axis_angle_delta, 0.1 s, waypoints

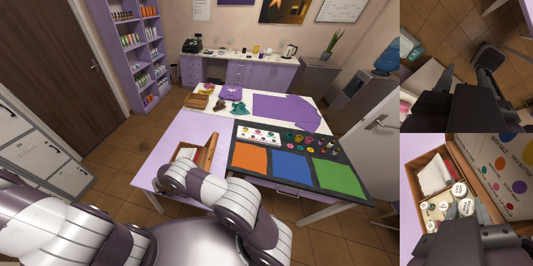R 419 63 913, 54 -44 -72, -63 -78 0, 39. L 160 454 998, -1 0 -100, 31 -95 0, 56. Base. Camera 22 -2 1669, 70 -5 -71, -6 -100 0

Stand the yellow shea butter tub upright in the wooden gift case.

right position: 0.0 -0.1 0.0; rotation: 0.53 0.10 0.84 0.2; gripper: 3.2
left position: 0.0 0.0 0.0; rotation: 0.14 -0.01 -0.99 0.4
base: 0.0 0.0 0.0
